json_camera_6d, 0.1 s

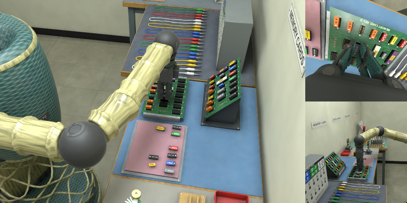R 47 -32 1263, 0 72 69, 17 -68 71, 15. Camera 911, 0 -72 -69
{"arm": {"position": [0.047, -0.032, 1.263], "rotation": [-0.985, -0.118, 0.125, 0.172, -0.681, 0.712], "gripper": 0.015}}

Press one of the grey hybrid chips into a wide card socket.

{"arm": {"position": [0.046, -0.027, 1.266], "rotation": [-0.985, -0.119, 0.126, 0.173, -0.681, 0.712], "gripper": 0.000}}
